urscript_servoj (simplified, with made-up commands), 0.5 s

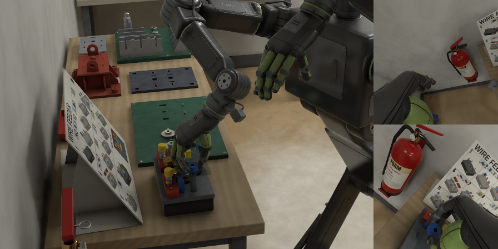R joints 108 14 -113 108 -113 82 -64, 473 -25 993, -1 -1 -100, 95 -32 0, 19, tips 14 30 124, 24 63 124, 6 65 125, -10 43 56, -22 42 51. L joints 128 54 -80 113 95 -100 60, 403 211 1278, 0 0 -100, -100 0 0, 96, tips 15 12 123, 21 -106 124, 4 -106 125, -13 -107 122, -28 -104 102. Torso joints 447. Base. Camera 1109 1028 1766, -45 -76 -47, -85 53 -4
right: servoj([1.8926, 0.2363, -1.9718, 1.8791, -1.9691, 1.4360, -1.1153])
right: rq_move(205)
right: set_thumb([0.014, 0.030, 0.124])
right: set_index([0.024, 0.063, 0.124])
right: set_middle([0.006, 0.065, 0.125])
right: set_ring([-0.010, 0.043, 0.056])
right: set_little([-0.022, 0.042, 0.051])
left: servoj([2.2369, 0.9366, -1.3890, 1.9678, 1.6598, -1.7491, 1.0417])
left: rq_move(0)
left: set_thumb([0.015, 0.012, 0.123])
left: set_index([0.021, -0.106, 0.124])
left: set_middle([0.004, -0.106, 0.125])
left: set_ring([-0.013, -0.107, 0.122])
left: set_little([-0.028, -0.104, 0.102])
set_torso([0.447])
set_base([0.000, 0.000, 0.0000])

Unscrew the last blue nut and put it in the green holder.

right: servoj([1.9044, 0.5272, -2.0250, 1.9569, -1.9800, 0.7723, -2.1363])
right: rq_move(246)
right: set_thumb([0.014, 0.045, 0.119])
right: set_index([0.023, 0.058, 0.123])
right: set_middle([0.006, 0.055, 0.121])
right: set_little([-0.021, 0.041, 0.052])
left: servoj([2.2366, 0.9396, -1.3887, 1.9689, 1.6596, -1.7493, 1.0401])
